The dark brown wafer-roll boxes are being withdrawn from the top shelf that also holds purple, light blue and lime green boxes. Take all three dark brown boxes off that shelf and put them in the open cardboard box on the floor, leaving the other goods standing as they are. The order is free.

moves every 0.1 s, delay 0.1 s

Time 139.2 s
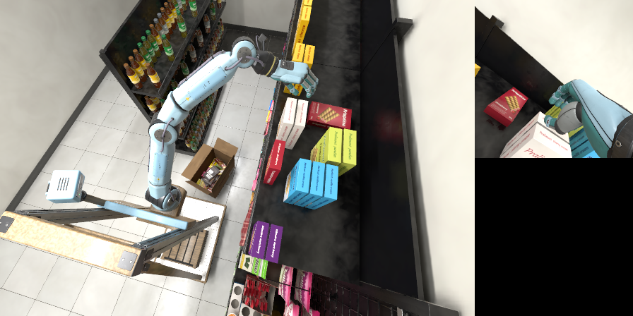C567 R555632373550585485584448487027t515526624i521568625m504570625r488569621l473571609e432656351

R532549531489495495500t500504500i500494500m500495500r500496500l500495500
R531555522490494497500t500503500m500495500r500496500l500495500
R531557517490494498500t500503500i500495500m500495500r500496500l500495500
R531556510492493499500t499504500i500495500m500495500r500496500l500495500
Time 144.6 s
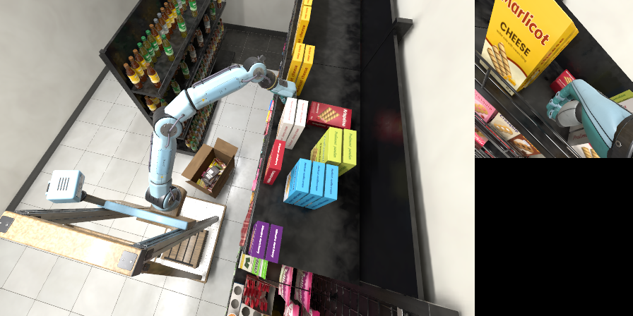C567 R553678397521598495598479501000t514541624i521551625m504549625r488551621l473553609e432659357

hold
hold
hold
R506494497499502498500i500497499
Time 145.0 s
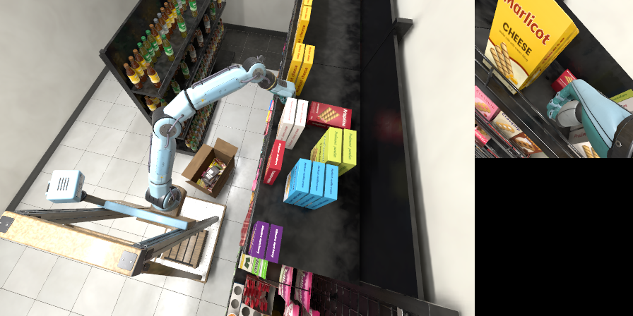C567 R552678398521598496598479501000t514541624i521551625m504549625r488551621l473553609e432659356

R513490494498504495500
R523487490496506491500
R529487488494506487500
R536490486492504484500
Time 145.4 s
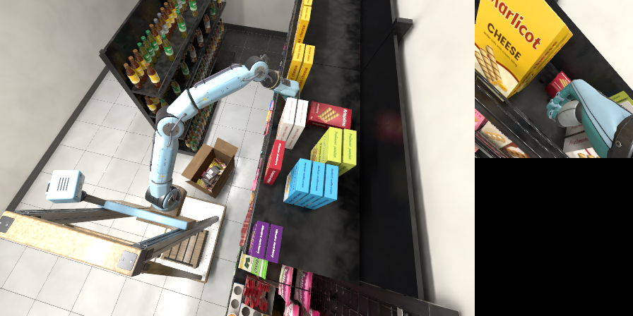C567 R558675395527596492596473497000t514541624i521551626m504549625r488551621l473553609e434661358

R541494485491501482500
R543497484490498482500
R542500484490495483500
R537502485490494485500
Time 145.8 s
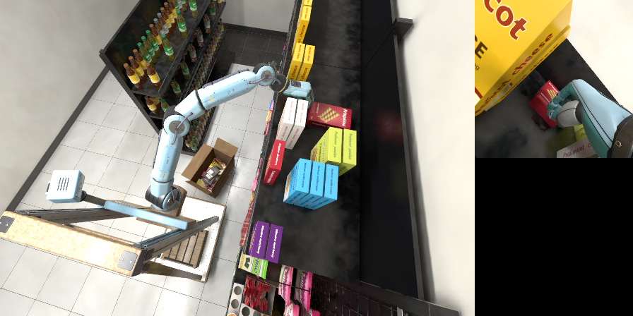C567 R573673390546587482589454500000t514541624i521551626m504549625r488551621l473553609e439665362

R531505487492494487500
R524506490494495490500
R517507492495496493500
R509504495
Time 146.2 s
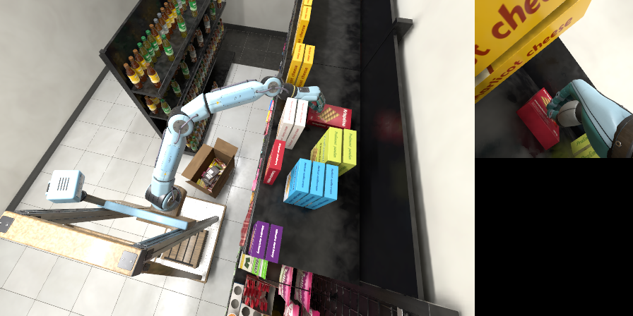C567 R585675386559578477581442511000t514541624i521551626m504549625r488551621l473553609e442668364

R503501498
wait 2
Rt501502499
hold
R498500499
R498502499
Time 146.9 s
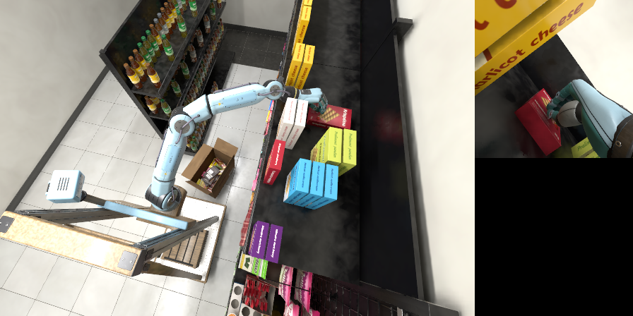C567 R587676385561576476579441513000t514541624i521551625m504549625r488551621l473553609e443669365

R498503499
R499503499
R499503499
R499503499t501507498i500495498m500498499
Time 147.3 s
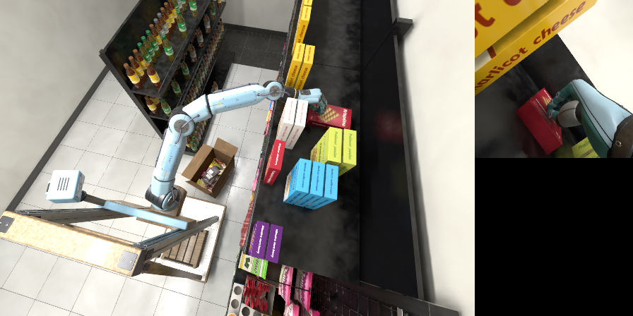C567 R587676385561576477579440514000t514542623i521551626m504549625r488551621l473553609e443669365

R499504499t502512496i499492497m500497498
R500504499t502512496i499491497
R500504499
R500504499t502509496i499491496
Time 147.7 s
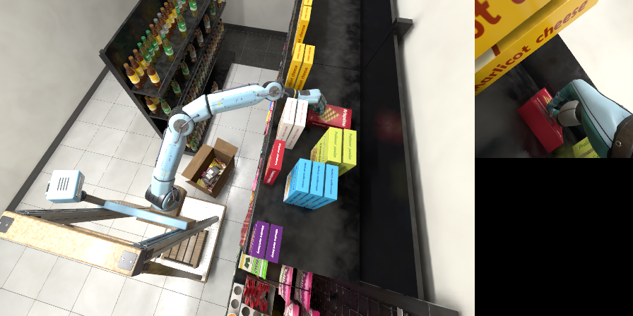C567 R587677385561576477579440514000t514546622i521552626m504550625r488551621l473553609e442669365

R499499499
Ri499492497
Rt502507496i500492497
hold
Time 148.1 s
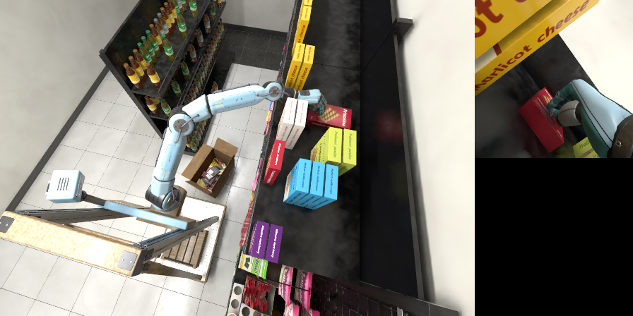C567 R587677385561576476579441514000t513546622i522552626m503551625r488551621l473553609e442669365

R499499499i499493497
hold
Rt502507497
R499500499t501502500i499497499m500498500
Rt502504499i499496498m500498499
R499501499t502506499i499494498m501497499
R499502499t502507497i498493497m501497498
Rt503509497i498492497m501496498
Rt503509497i498491497
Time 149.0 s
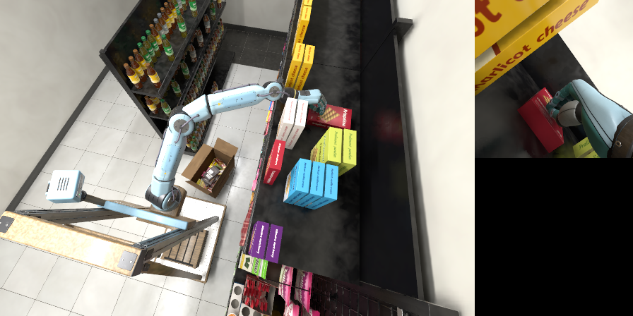C567 R587677385561576477579440513000t514546622i522551626m504551625r488551621l473553609e442669365

Rt502504499i499494498m500497499
R500502499t501497501i500497499m500499500
Rt502503499i499494498m500497499
Rt503508496i499491496m501495497
R499502499500500500500t503509497i498490496
R497502500i498490496r500498500l500499500
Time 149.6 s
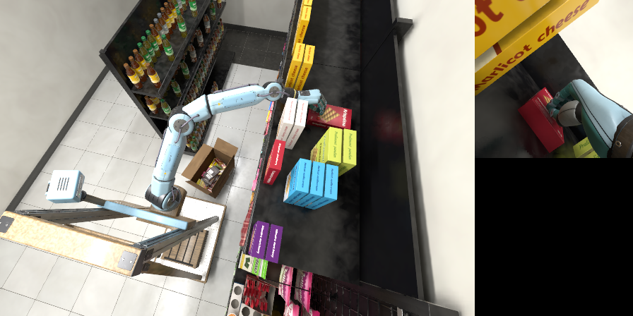C567 R587678385561576477579440513000t513547621i522551626m504551626r488551621l473553609e442669365

R494502501t503503500i499492498m500497499r500496500l500496500
R491502502t502500501i499493498
R489502503
R489502503
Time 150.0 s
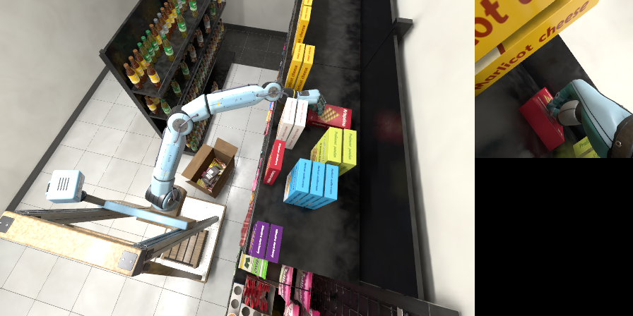C567 R586678385561575477579440514000t513548622i522552626m503552626r488548622l473550610e441669366

R490502503i499492497
R491502502t503500500
R493502502
hold
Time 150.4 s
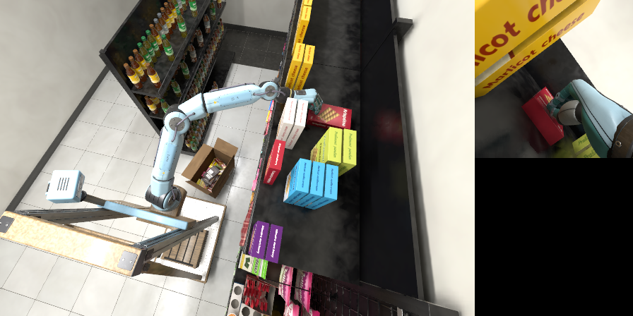C567 R583678386561575477579440514000t513548622i521552626m503552626r488547621l473549609e438668367

hold
hold
R499500500
R503493498501500501500
